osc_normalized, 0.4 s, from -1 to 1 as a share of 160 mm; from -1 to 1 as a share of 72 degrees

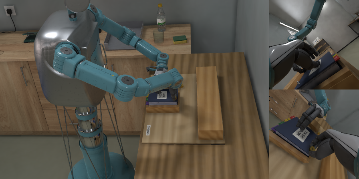R 506 -39 932, 0 0 -100, 3 100 0, 13, tips 13 32 124, 24 58 125, 6 61 125. L 421 8 939, -1 -71 -71, 0 71 -71, 17, tips 16 -32 123, 24 -65 126, 6 -65 125. Base. Camera 599 -1634 2138, -15 80 -58, 99 11 -10

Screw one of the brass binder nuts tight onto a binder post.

[0.000, 0.005, -0.005, 0.004, 0.000, -0.328, 1.00, 0.011, -0.041, 0.022, 0.005, 0.021, 0.010, 0.003, 0.008, 0.005, 0.000, 0.000, 0.000, 0.000, 0.000, 0.000, 0.38, -0.001, 0.012, 0.001, 0.000, 0.000, 0.000, 0.000, 0.000, 0.000, 0.000, 0.000, 0.000]
